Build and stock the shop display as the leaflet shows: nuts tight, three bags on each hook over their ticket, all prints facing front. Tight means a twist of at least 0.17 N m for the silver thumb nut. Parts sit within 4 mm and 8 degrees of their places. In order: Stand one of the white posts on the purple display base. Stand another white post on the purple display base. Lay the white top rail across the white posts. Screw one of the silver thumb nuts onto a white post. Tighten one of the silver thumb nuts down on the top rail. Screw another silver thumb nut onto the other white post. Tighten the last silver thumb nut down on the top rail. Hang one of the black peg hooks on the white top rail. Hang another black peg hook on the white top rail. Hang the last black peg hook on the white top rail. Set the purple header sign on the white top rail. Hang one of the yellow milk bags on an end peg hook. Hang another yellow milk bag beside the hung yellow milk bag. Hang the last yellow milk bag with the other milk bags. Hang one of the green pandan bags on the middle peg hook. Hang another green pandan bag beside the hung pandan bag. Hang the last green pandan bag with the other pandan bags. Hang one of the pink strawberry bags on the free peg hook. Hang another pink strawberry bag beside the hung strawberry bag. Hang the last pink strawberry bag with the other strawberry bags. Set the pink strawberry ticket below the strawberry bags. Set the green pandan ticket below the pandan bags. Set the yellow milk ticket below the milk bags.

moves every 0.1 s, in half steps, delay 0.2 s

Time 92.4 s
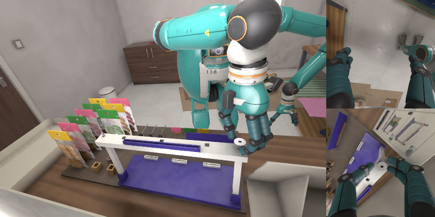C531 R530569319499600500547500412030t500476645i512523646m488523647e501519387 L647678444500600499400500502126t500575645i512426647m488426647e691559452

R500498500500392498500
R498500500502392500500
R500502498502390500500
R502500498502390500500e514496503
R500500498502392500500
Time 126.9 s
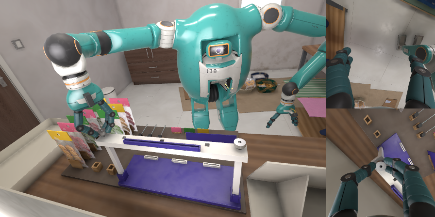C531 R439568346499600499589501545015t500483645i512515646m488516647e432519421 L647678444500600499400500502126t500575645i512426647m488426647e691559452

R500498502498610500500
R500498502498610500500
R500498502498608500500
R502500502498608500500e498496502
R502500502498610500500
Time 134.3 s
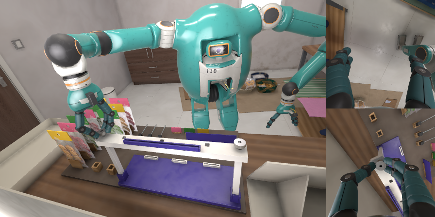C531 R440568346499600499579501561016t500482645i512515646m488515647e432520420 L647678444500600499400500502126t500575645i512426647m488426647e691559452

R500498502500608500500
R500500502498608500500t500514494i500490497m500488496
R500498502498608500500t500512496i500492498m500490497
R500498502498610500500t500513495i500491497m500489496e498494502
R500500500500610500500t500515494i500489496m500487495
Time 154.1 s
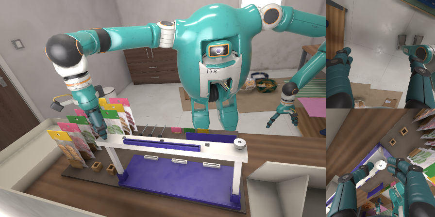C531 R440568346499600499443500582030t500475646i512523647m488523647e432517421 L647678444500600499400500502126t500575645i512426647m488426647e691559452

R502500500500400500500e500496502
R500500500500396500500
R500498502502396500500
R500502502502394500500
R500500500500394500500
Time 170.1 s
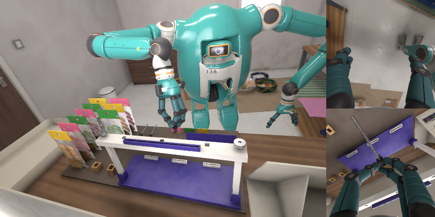C531 R495577355501593464575475438002t500489645i512514647m488502644e434521417 L647678444500600499400500502126t500575645i512426647m488426647e691559452

R549440429494500496500
R547442431494500496500e551482455
R538454436496500496500e549484461
R528470444496500496500t500510496i500482492m500499500e542492469
R517496451t500511495e532504476
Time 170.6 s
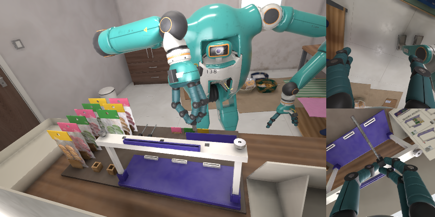C531 R508561337506592461573469439002t500489645i512514647m488502644e448517404 L647678444500600499400500502126t500575645i512426647m488426647e691559452

R507508456t500512495i500481491m500498499
R500518466
R500516474
R499510486
hold
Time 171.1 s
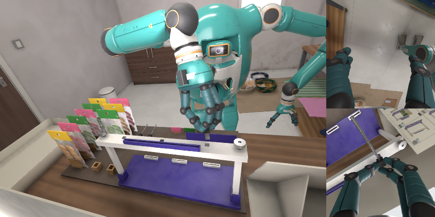C531 R512561325508591460573468440001t500489645i512514647m488502644e454519399 L647678444500600499400500502126t500575645i512426647m488426647e691559452

hold
hold
Ri500481491m500499500
R498504500500502500500
R498508502500502498500
R498508502502502498500
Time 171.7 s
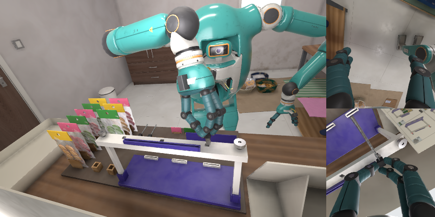C531 R512562324508591460573467440001t500489645i512514647m488502644e455520399 L647678444500600499400500502126t500575645i512426647m488426647e691559452

R496506502502502498500
R498504502
R498502504
R498500504
R498502504502500500500
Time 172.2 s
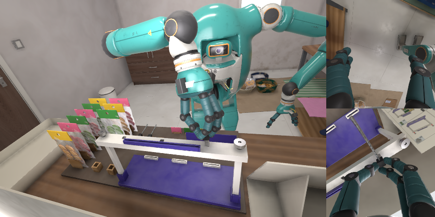C531 R511564324508592461571467438001t500489645i512514647m488502645e454520400 L647678444500600499400500502126t500575645i512426647m488426647e691559452

R500504500506500504500
R502506494512500507500
R505508492514500507500
R504508494514500507500t500513494i500480491
R502508494510500507500t500514494
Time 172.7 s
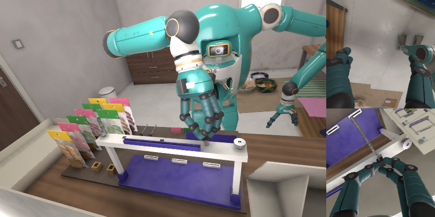C531 R511565324506593464572472437001t500489645i512513647m488501644e456520398 L647678444500600499400500502126t500575645i512426647m488426647e691559452

R502508496508500505500i500480490
R502510498506500502500
R500510498504502502500
R500510500
R500510500502500502500
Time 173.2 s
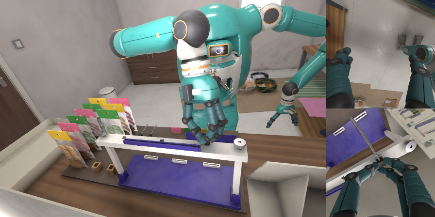C531 R512567323501596473573481435001t500489645i512513647m488502645e462520395 L647678444500600499400500502126t500575645i512426647m488426647e691559452

hold
R500504500
Rt500515492i500478489m500498498
Rt500516492
Rt500512494i500483492m500498499
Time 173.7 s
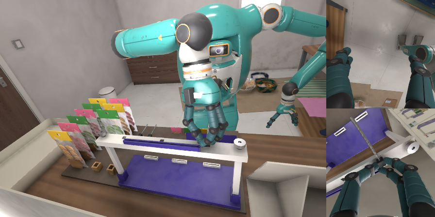C531 R512569323500597475573483434001t500489645i512514646m488502645e463521394 L647678444500600499400500502126t500575645i512426647m488426647e691559452

R500502500t500504499i500494498m500499500
R500500500t500499501i500501500m500501501
Rt500497500i500502500m500502500
R500500500t500496500i500502500m500504500
Rt500495499i500503499m500505500
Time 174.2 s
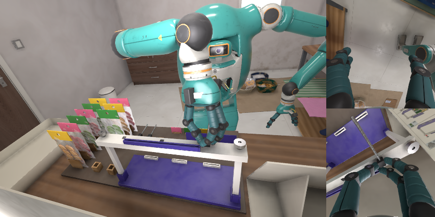C531 R512569323500597475573483434003t500488645i512516647m488502645e463521394 L647678445500600499400500502126t500575645i512426647m488426647e691559452

Rt500494500i500505499m500513501
Ri500504500m500512502
Ri500500501
R500496500m500505501
R500484502i500497500
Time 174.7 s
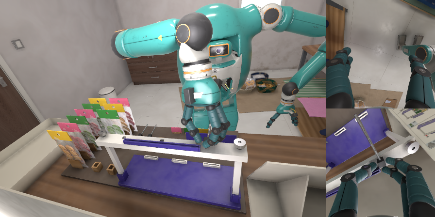C531 R512569323500597475573483434019t500481645i512521646m488514646e463521394 L647678444500600499400500502126t500575645i512426647m488426647e691559452

R500470504t500499500i500500499m500503500
R493474516
R482488527i500501500
R465512546498500500500
R452532561498500502500e427504543
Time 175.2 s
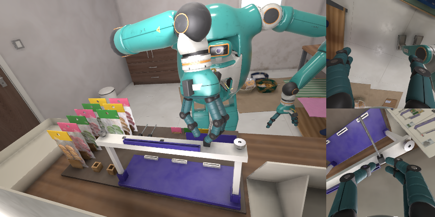C531 R511564326500597474573483434021t500480645i512519646m488519646e460519396 L647678444500600499400500502126t500575645i512426647m488426647e691559452

R443544570498498502500e422506553
R443546574498498502500e424508559
R441544576498500502500
R441548578500500502500
R441544576498498502500
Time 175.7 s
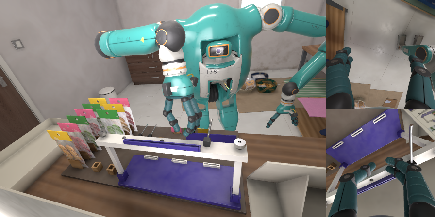C531 R497573343498596471574482436022t500480645i512519647m488519646e440521411 L647678444500600499400500502126t500575645i512426647m488426647e691559452

R441546576498498504500
R441546578
R441546578500500502500
R441546576498500502500
R441546576498500504500
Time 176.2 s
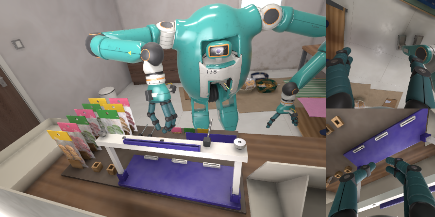C531 R482585361496595469575482436022t500480645i512519647m488519646e427521427 L647678444500600499400500502126t500575645i512426647m488426647e691559452

R441546576498500504500
R443548576498498502500
R451554577498498502500
R463560574
R482560561
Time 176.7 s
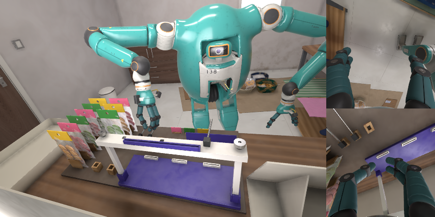C531 R464599383494594466576483437022t500480645i512519647m488519646e419514453 L647678444500600499400500502126t500575645i512426647m488426647e691559452

R497554548
R504542532
R505528518
R503514510
R502504504
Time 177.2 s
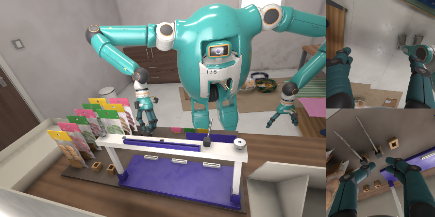C531 R461612396493594466576483438022t500480645i512519647m488519646e418515456 L647678444500600499400500502126t500575645i512426647m488426647e691559452

hold
hold
R498508496498500502500
R498516494
R499522492
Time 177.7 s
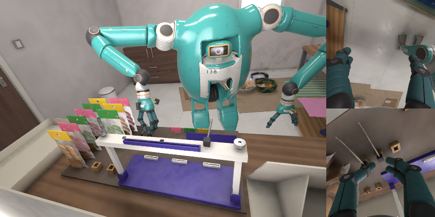C531 R461614397493594465576483438022t500480645i512519647m488519646e418517455 L647678444500600499400500502126t500575645i512426647m488426647e691559452

R499524492
R497520492500500502500
R498514494
R498508496
hold
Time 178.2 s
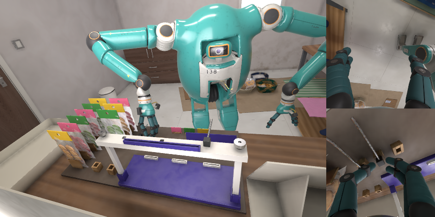C531 R460620395492593465576484438022t500480645i512519647m488519646e417522452 L647678444500600499400500502126t500575645i512426647m488426647e691559452

hold
Rt500503500i500496500m500497500
Rt500504500i500495500m500496500
Ri500495500
Rt500504500i500495500m500496500
Rt500504500i500495500m500496500
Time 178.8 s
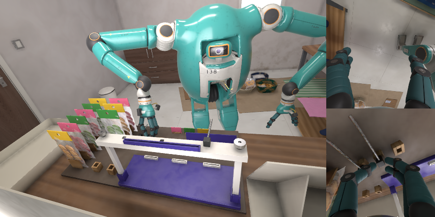C531 R460620395492593465576484438016t500483645i512516647m488517646e417522452 L647678444500600499400500502126t500575645i512426647m488426647e691559452

Rt500504501i500495500m500496501
Rt500499500i500500499m500496500
Ri500500499m500495500
Rm500495500
Rm500495500
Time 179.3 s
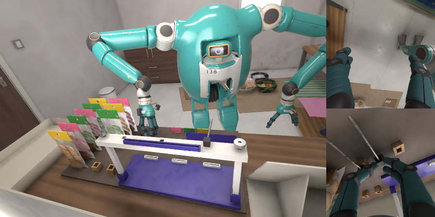C531 R460620395492593465576484438011t500484646i512514647m488511647e417522452 L647678444500600499400500502126t500575645i512426647m488426647e691559452

Rm500495500
Rt500504499i500497499m500498499
Rt500511496i500491497m500494497
Rt500518492i500486494m500490494
Rt500517492i500485494m500489494
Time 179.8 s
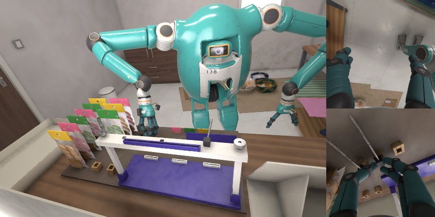C531 R460620395492593465576484438006t500486645i512513646m488505646e417522452 L647678444500600499400500502126t500575645i512426647m488426647e691559452

Rt500516493i500483493
Ri500482492m500495498
Rt500512495i500483494m500498500
Rt500509496i500486495m500501501
R500498500
R500484500i500485494
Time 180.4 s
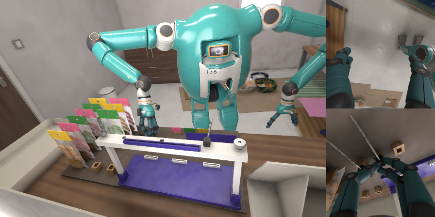C531 R460620395492593465576483438001t500489644i512514647m488499643e417522452 L647678444500600499400500502126t500575645i512426647m488426647e691559452

R500468498
R501452492
R503442482
R510432463498500498500
R518424445
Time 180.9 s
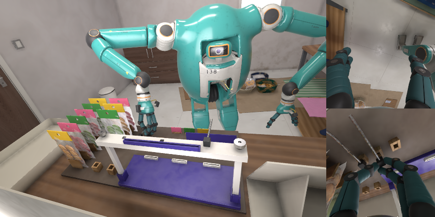C531 R461612394492593465576483438001t500489644i512514647m488500644e418516455 L647678444500600499400500502126t500575645i512426647m488426647e691559452

R522424433496500496500
R529428428496500494500e506494466
R533430424494500494500
R533428422494500494500
R531432426496500494500
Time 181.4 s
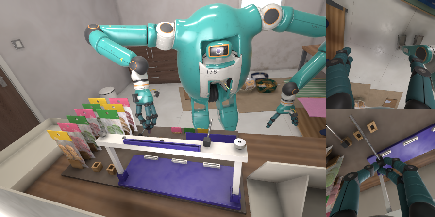C531 R467592378495593462576479438001t500489644i512514647m488500644e420514448 L647678444500600499400500502126t500575645i512426647m488426647e691559452

R531430426494500494500
R531430424494500496500
R531428424494500496500
R533430424494500494500
R531434428494500494500t500509496i500484493m500501500
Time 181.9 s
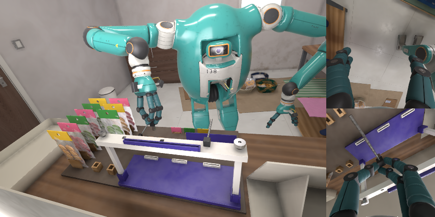C531 R476573358500591459575472440001t500489644i512514647m488500644e425515434 L647678444500600499400500502126t500575645i512426647m488426647e691559452

R526446434494500496500e529492450
R520462441
R511488449496500498500
R505506454
R500516464
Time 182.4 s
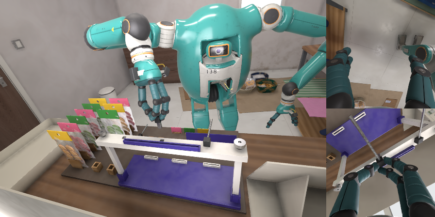C531 R483559340505589456573467441001t500489644i512514647m488500643e432515421 L647678445500600499400500502126t500575645i512426647m488426647e691559452

R498516474
R499512488
hold
R500500500
hold
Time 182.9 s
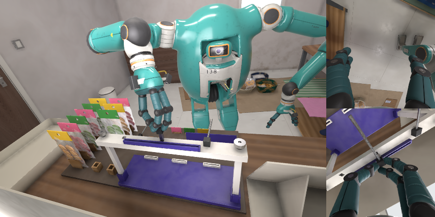C531 R484562333505589455573466441001t500489644i512514647m488500643e434517417 L647678444500600499400500502126t500575645i512426647m488426647e691559452

hold
R498504502500502498500
R496506502500502496500i500483492m500501501
R496508502500502496500
R496508502500502496500
R496506504
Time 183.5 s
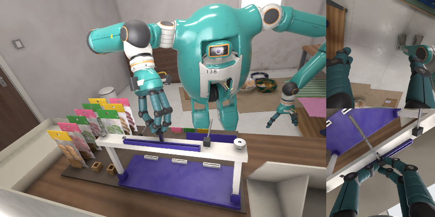C531 R483563333506589455572464440001t500489644i512514647m488501644e434518418 L647678444500600499400500502126t500575645i512426647m488426647e691559452

R496502506500500498500
R498500506
hold
R500504498506500504500t500510496i500483492m500499500
R502506494512500507500i500482492
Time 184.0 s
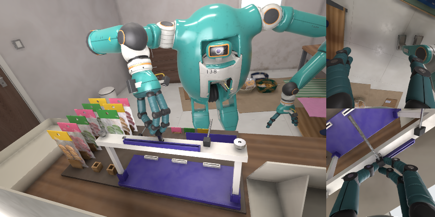C531 R482564334508589455571463440002t500488644i512513646m488501644e433518419 L647678444500600499400500502126t500575645i512426647m488426647e691559452

R505508492516500507500t500511495m500498499
R503510492514500507500t500513494i500481491m500497499
R502510494512500507500t500514494
R502510498510500505500i500480491m500496499
R502508498506500504500t500515493i500479490m500496498
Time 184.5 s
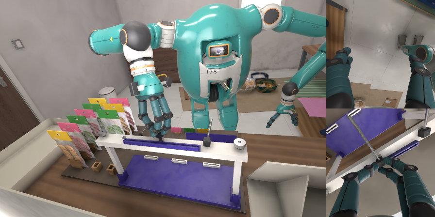C531 R483565333504593463572472437001t500488644i512513646m488501644e437519414 L647678444500600500400500502126t500575645i512426647m488426647e691559452

R500508498504500504500
hold
hold
hold
Rt500512495i500484493m500498499
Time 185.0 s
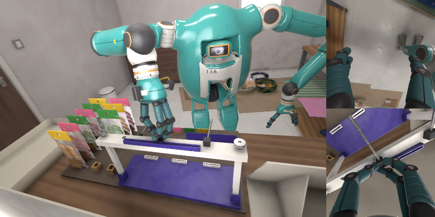C531 R483568332500595468573478436001t500488644i512513646m488500644e440519411 L647678444500600499400500502126t500575645i512426647m488426647e691559452

Rt500504499i500494498m500499500
Rt500499500i500501500m500501500
Rt500498500i500502500m500502500
Rt500497500i500503500m500503500
Rt500496500i500503500m500505500
Rt500494500i500505499m500514501
Rt500496501i500504500m500514502
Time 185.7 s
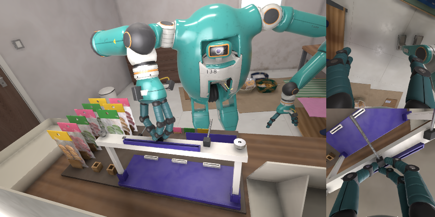C531 R483568332500595468573478436006t500486645i512517647m488502644e440519411 L647678444500600499400500502126t500575645i512426647m488426647e691559452

Ri500502500
Ri500499500m500506501
Ri500498500
hold
hold
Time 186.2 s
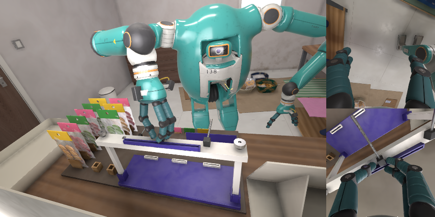C531 R483568332500595468573478435020t500481646i512520646m488516646e440519411 L647678444500600499400500502126t500575645i512426647m488426647e691559452

Rm500501500
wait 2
R500484500
R500470504t500498499i500501500m500502500
R495474516
R490492527500500502500
R477516547500500504500
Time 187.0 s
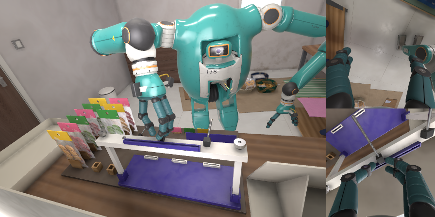C531 R483564333500595468573478436021t500480645i512519646m488519646e439517412 L647678444500600499400500502126t500575645i512426647m488426647e691559452

R468536562500500506500
R461550574499500508500e456496561
R461554580501500508500
R459556581501500508500
R459556581500498506500
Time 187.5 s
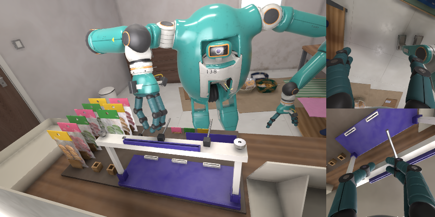C531 R475571348495594467574482436023t500479645i512519646m488520646e429517426 L647678444500600499400500502126t500575645i512426647m488426647e691559452

R459556581500498506500
R459556581499500508500
R459556579499500508500
R459556579501500508500
R459556581501500508500
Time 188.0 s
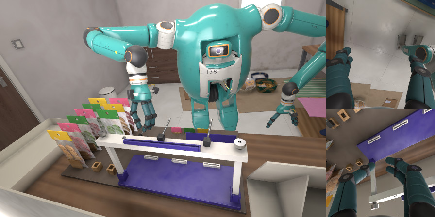C531 R463587370488593466576487436023t500479645i512519646m488520646e421515444 L647678444500600499400500502126t500575645i512426647m488426647e691559452

R461556582499500508500
R465560578500500506500
R471564574500500504500
R482560563500500504500
R491552549
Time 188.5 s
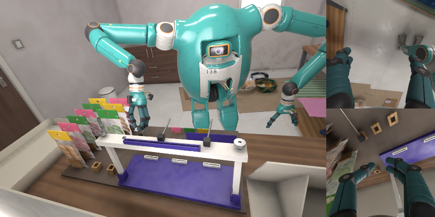C531 R453603391482592466577492436023t500479645i512519646m488520646e418512458 L647678444500600499400500502126t500575645i512426647m488426647e691559452

R496540534
R499528522
R499514510
hold
hold
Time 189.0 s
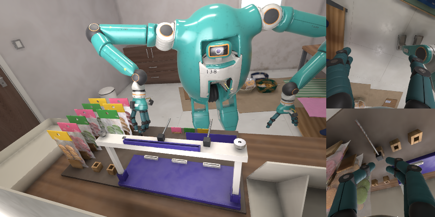C531 R450614401480592466577493436023t500479645i512519646m488520646e418514459 L647678444500600499400500502126t500575645i512426647m488426647e691559452

R498508496
R496516494502498500500
R494522494
R493522491
R495518492
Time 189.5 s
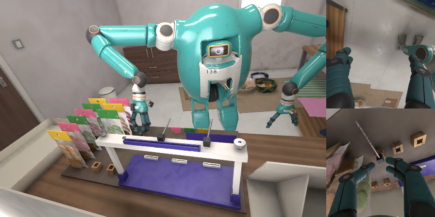C531 R450617400480592466577493437023t500479645i512519646m488520646e417516457 L647678444500600499400500502126t500575645i512426647m488426647e691559452

R496514494
hold
hold
R500500500
Rt500504500i500496500m500496500
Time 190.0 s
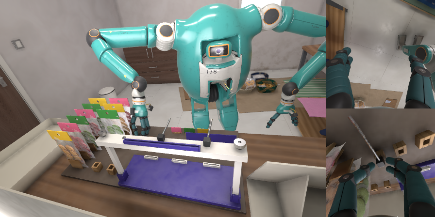C531 R449620398481592466577493437023t500479645i512519646m488520646e417518456 L647678444500600499400500502126t500575645i512426647m488426647e691559452

hold
Ri500496500m500496500
Rt500504500i500495500m500496500
Rm500496500
Rt500504500i500495500m500496500
Rt500501500i500501500m500496500
Rt500499500m500496500
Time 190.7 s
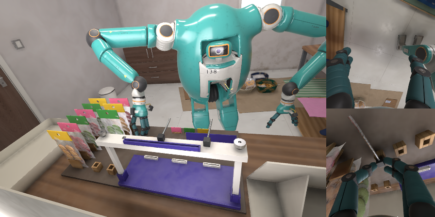C531 R449620398481592466577493437012t500485645i512514647m488514646e417518456 L647678444500600499400500502126t500575645i512426647m488426647e691559452

Ri500500499m500496500
Rm500496500
Rm500496500
Rm500495500
Rt500503499i500497499m500498499
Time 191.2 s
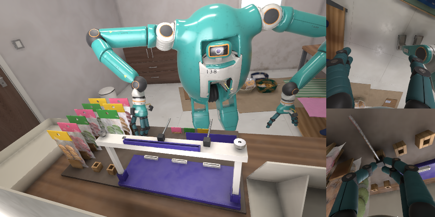C531 R449620398481592466577493437010t500484645i512514646m488508646e417518456 L647678444500600499400500502126t500575645i512426647m488426647e691559452

Rt500511496i500492497m500494497
Rt500518492i500486495m500489494
Rt500517492i500485494m500489494
Rt500515493i500483493m500492496
Rt500512495i500484494m500497499
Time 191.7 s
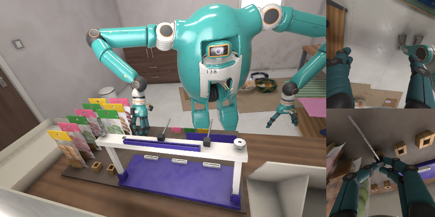C531 R449620398481592466577493437002t500488644i512514646m488501644e417518456 L647678444500600499400500502126t500575645i512426647m488426647e691559452

Rt500509496i500487495m500499500
hold
Rt500509496m500499500
R500492500i500486495
R500478500
R500462496
R501452490
R501442478
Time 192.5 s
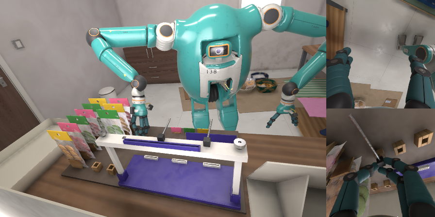C531 R449617398481592466577493437001t500488644i512514646m488500644e418515457 L647678444500600499400500502126t500575645i512426647m488426647e691559452

R505430460498500498500
R506424446496500496500
R506424436496500494500
R507424430495500492500
R509426428495500492500
